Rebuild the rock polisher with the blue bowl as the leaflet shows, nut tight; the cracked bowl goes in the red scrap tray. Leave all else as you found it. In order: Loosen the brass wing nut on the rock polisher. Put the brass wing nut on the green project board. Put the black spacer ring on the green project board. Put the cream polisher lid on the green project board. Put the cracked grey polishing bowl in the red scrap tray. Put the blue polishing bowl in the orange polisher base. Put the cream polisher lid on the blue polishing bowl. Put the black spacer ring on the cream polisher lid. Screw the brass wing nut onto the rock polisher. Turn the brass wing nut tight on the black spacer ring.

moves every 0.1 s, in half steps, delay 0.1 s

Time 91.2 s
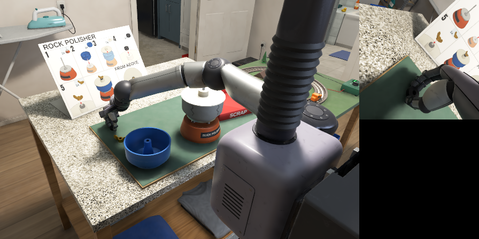C533 R442642457500600500436500577019t513522605i521553606m505555605r491536546e528575426

hold
hold
hold
R502498498
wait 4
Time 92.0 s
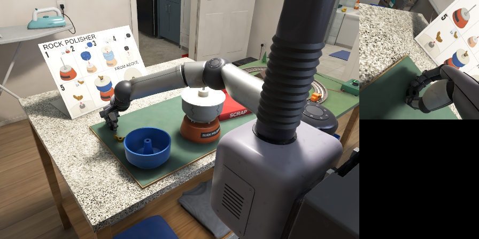C533 R442642457500600500436500577019t513522605i521553606m505555605r491536546e528575426

Rt501506499i499496499m500497499
R500496498t499500500i500499500m500499500
Rt500499500i500502500m500502500
R500492498t500498500i500503500m500503500
R505480497500502500500t500497500i500504500m500504500
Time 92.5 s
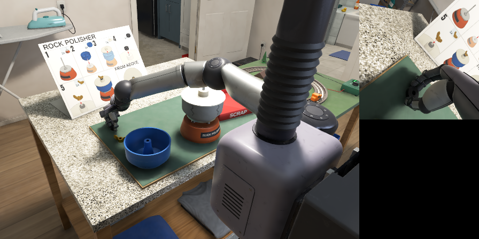C533 R442642457500600500436500577023t513520605i521554606m505556605r491536546e528575426

R513466497500504500500t500493500i500510500m500508500r500499502
R538452496500516500500t500486499i500517499m500515500r500498505
R564442495500528500500i499516499m500514500r500498506
R587436496500540500500r500499505e567438522
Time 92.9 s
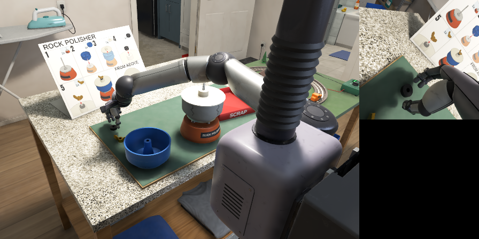C533 R445636457500600500440500580044t513511605i521568606m505567605r491535550e530571427

R599432494500544500500i499503500r500500504e571440521
R605430496500546500500r500500503e576442516
R606428494500548500500e576442510
R608428494500548500500e574446505
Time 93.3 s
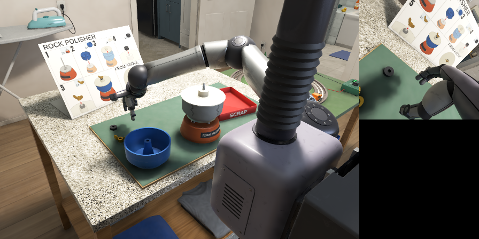C533 R461626456500600500461500592056t513505604i520574605m505573605r491534555e542561430

R608428494500548498500e573450501
R608430494498548498500
R608430494498548498500
R606430494498548498500
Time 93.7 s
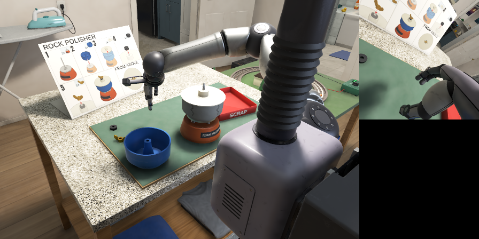C533 R479614456499600500488500599056t513505604i520573605m505573605r491534555e555553431

R604432493500548498500
R602436493500546498500e568476490
R602442493498546498500
R604446493498546498500
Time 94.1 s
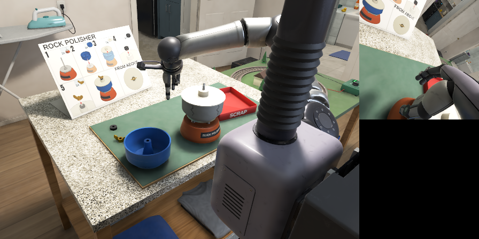C533 R496603455500600501514500599056t513505604i520573605m505573605r491534555e566547429

R605450496498546498500
R601454495500546500500
R593460495500542500500
R575468495500534498500e547488481
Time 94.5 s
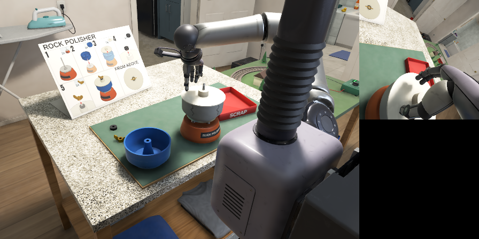C533 R513596454499600500539500592056t513505604i520573605m505573605r491534555e578544427

R554478495498526498500e532488484
R531486496
hold
hold
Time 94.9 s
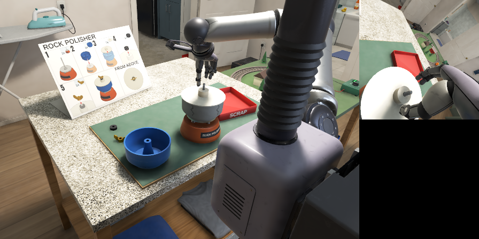C533 R522592454500600500551500586056t513505604i520573605m505573605r491534555e584543424

R500498498
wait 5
R496498497
hold
hold
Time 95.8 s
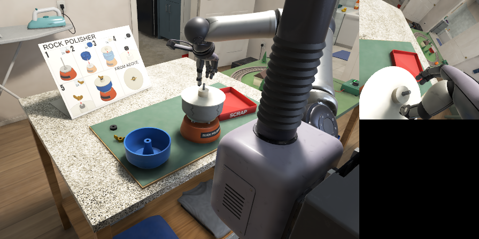C533 R522592454500600500552500586056t513505604i520573605m505573605r491534555e585543424

hold
hold
R500512500t499507501i500496500m500495500
R498526500
R498542500i500496500m500495500
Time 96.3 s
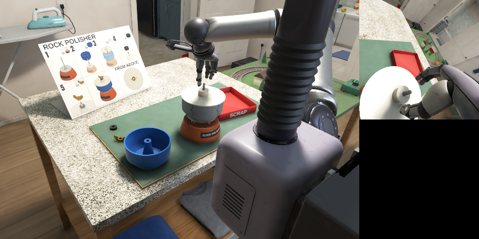C533 R522593454500600500552500586051t513508604i520572605m505571605r491534555e585543424

R498550500t500504500i500495500m500495500
R498546500t500503500m500495500
R498538498t500503500i500495500m500495500
R498524498t500504500i500495500m500495500
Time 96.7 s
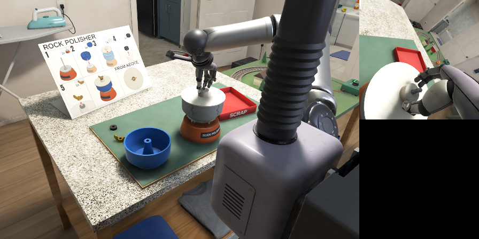C533 R522600454500600500552500586040t512513605i520566605m505565605r491534555e584544425

Rt500504500i500495500m500495500
Rt500505500i500495500m500499500
Rt500505500i500495500m500501500
Rt500501500i500499500m500499500
Rt501507498i500496499m500494498r500500499
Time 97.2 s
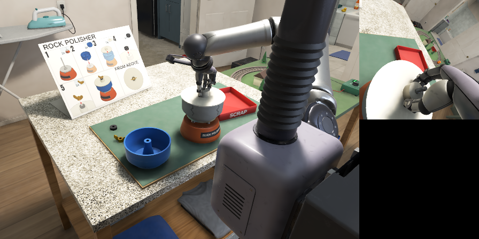C533 R522603454500600500552500586032t512517605i520561606m505563606r491534555e583545426

Rt501513496i499493498m500491497r500500497
Rt502518495i499491498m500490497
Rt501517496
Rr500500498
Rr500500498
Rr500500498
R498486498
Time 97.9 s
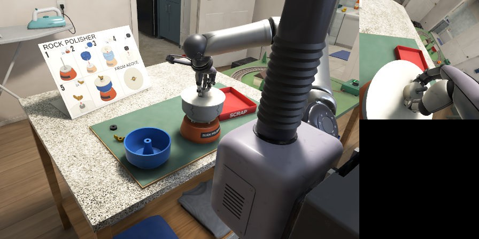C533 R522603454500600500552500586029t513518604i520560605m505561605r491534551e583545426

R498464498r500501498
R498436498e506486489
R499414496e506476483
R496398497r500501498e500460471
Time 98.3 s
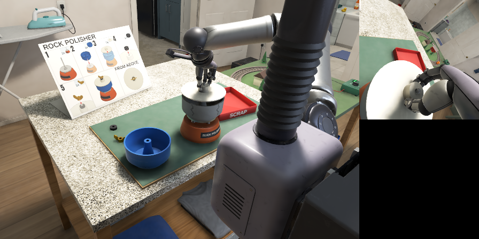C533 R522597454500600500552500586029t513518604i520560605m505561605r491535549e584544425

R490390498e491452467
R464402505
R426430513
R389462522e385462484
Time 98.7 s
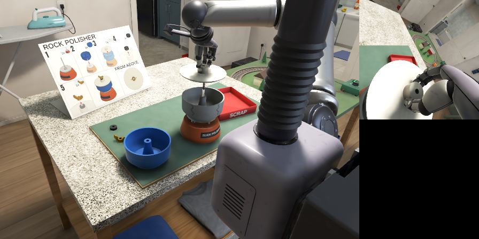C533 R519580455500600500552500586029t513518604i520560605m505561605r491536547e582537421

R368486527
R362508526
R364528525
R374552525
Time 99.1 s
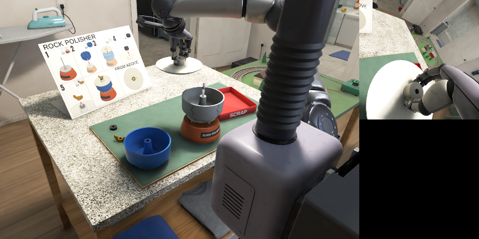C533 R498578460501600499552500586029t513518604i520560605m505561605r491536547e562533419

R385576523
R406598517e402564508
R432618512e430566514
R458632507e453564519
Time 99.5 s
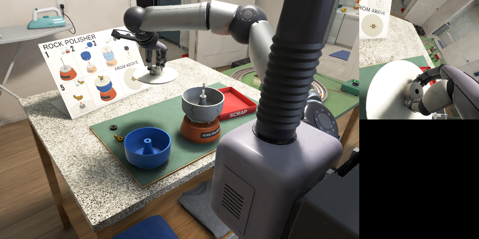C533 R480591464501600499552500586029t513518604i520560605m505561605r491536547e541540419

R475638503e467560520
R484640501e472560519
R486642499e470564516
R486636499e469566512
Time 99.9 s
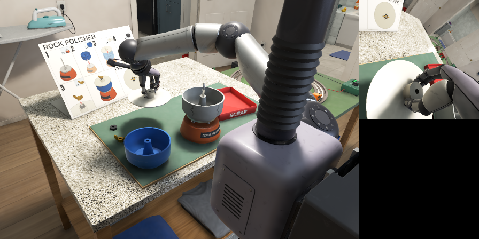C533 R475613465500600500552500586029t513518604i520560605m505561605r491536547e534550422

R488626499e470566508
R490604498e474558505
R496578499e483546505
R498550498
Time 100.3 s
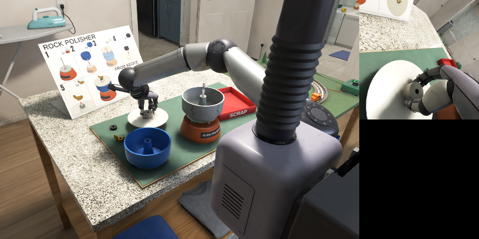C533 R473634465500600500552500586029t513518604i520560605m505561605r491536547e529561423

hold
hold
hold
hold
Rt500509498i500496499m500496499
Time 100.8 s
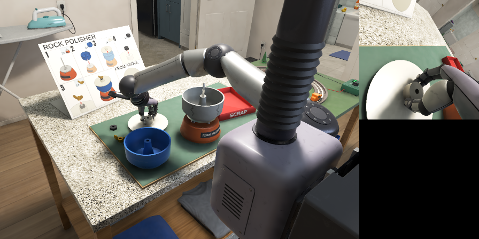C533 R473639465500600500552500586031t513517604i520560605m505561605r491536547e528565424

Rt500501500i500500501m500499500
R500496498t500498500i500502500m500501500
R500492498t500497500i500503500m500503500
R500478498t500497500i500504500m500504500
R502456498t500493500i500508500m500508500r500499502
R515430495t500492500i500508500m500507500r500499504
R533408491t500494500r500498505
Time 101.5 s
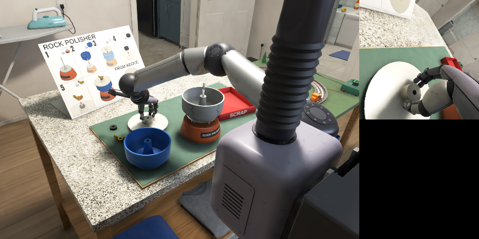C533 R473636465500600500552500586039t512513604i520565606m505566605r491536547e528563423

R554396485r500499505e568424508
R572392480m500501500r500499504e584420508
R580392478r500500503e593424503
R585394477e597428498
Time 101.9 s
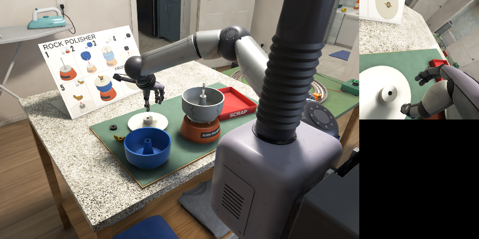C533 R480620464500600500552500586050t512508604i520571606m505570605r492534554e538551424

R589398476e602436493
R595404475e606444490
R603416475e613454487
R612428474e620466484
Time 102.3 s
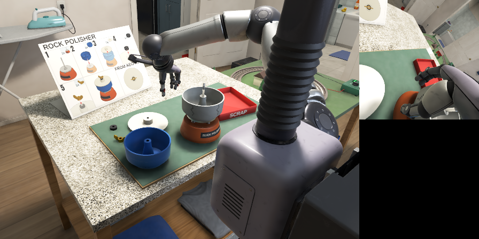C533 R495604460500600500551500586051t512507604i520571606m505571605r491534555e555540423

R612444472e618478484
R606456473e612490485
R587474477e591500486
R565488483e568506490
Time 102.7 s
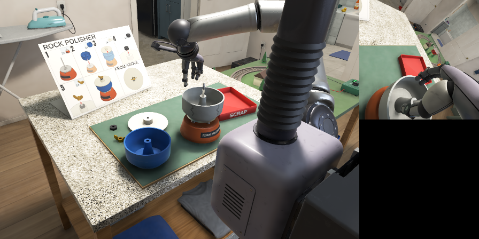C533 R513593456499600500551500586051t512507604i520571606m505571605r491534555e574535421

R539496490e540506494
R518498494
hold
hold
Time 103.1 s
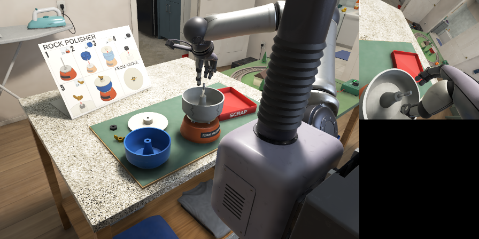C533 R521592454500600500551500586051t512507604i520571606m505571605r491534555e583536419

hold
R500520498t500505500i500495500m500495500
R500542500
R502566500t500505500m500495500
R502580500t500504500i500495500m500495500e492524521
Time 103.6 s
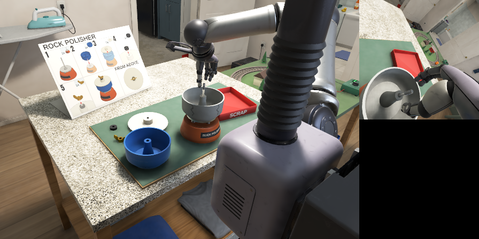C533 R522594454500600500552500586044t512510604i520567606m505567605r491534555e583537420

R502574500t500504500i500495500m500495500e492524521
R500562498t500504500i500494500m500495500e492522519
R498538498t500504500i500494500m500495500
Rt500504500i500494500m500495500
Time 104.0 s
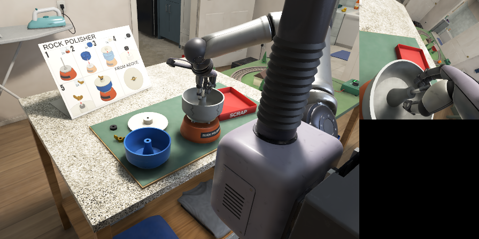C533 R522607454500600500552500586034t513515605i520562606m505562605r491534555e581540423

Rt500504500i500494500m500495500
Rt500504500i500494500m500495500
Rt500505500i500494500m500495500
Rt500505500i500498500m500495500
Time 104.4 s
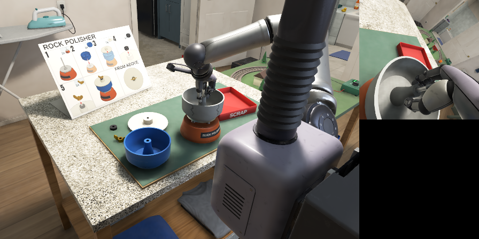C533 R522609454500600500552500586023t513519605i520555606m505556605r491534555e581541424

Rt500505500m500495500
Rt500503500m500499500
Rt500506498i499493498m500497498
Rt501511497i499491497m500495497r500500498
Ri499491497m500494497
Rt501511497i498491498m500494498r500500497
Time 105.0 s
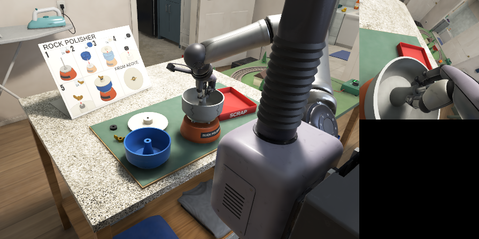C533 R522609454500600500552500586015t513524604i521552605m505552605r491534554e581541424

Ri498492498
Rt501512497r500500498
R498486498m500494497r500500498
R498466498
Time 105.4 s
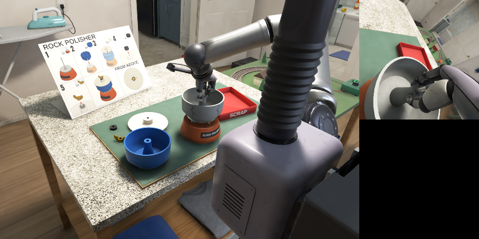C533 R522609454500600500552500586015t513524604i520551606m505552605r491534552e581541424

R498436498t501514496i498491497m499493497r500500498
R499406496t501515495i498490497m499492497r500501498
R501386496t502516495r500501498e516472473
R501374496t502517495r500501498e514472472
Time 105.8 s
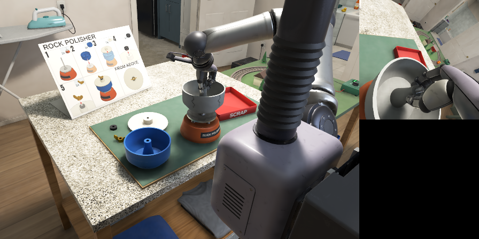C533 R522599455500600500552500586014t512524604i520551606m505551605r491534549e582538421

R499370496i498489496e508472473
R498368498r500501499e500470471
R505374507e498472473
R515384524e501480478
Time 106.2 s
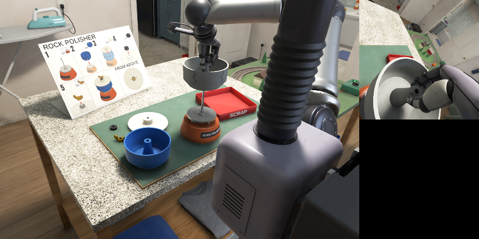C533 R522578454500600500552500586014t513524604i520551606m505551605r491535547e584534417

R530408549e506492489
R549444580e516508503
R562478603e521522515
R568502612e522530521
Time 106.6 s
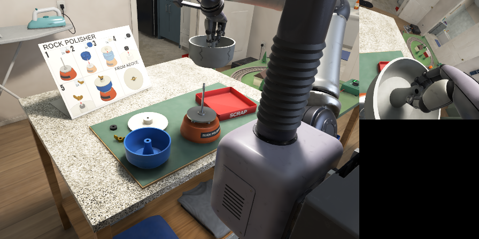C533 R528564463500600499552501586014t513524604i520551606m505551605r491536547e585532415

R565528608e521536525
R557556596
R550584582
R544602573
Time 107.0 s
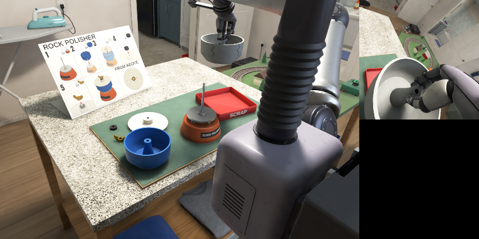C533 R538569481500600499552501586014t513524604i520551606m505551605r491536547e588537418

R539612566
R538616563e517552528
R536616561e513552527
R537618559e509552526
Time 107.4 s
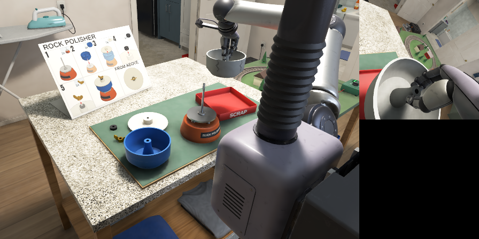C533 R545588493500600499552501586014t513524605i520551606m505551605r491536547e591544423

R530618549e503546523
R522616533e500542520
R513602517e499534516
R505582505e499528512
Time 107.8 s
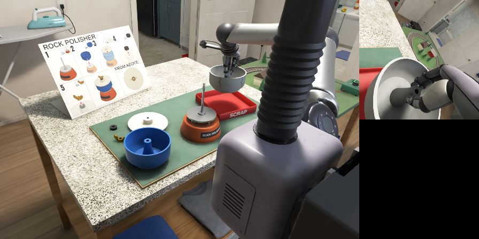C533 R550608501500600499552500586014t513524605i520551606m505551605r491536547e592552427

R500554500
hold
hold
R501500496
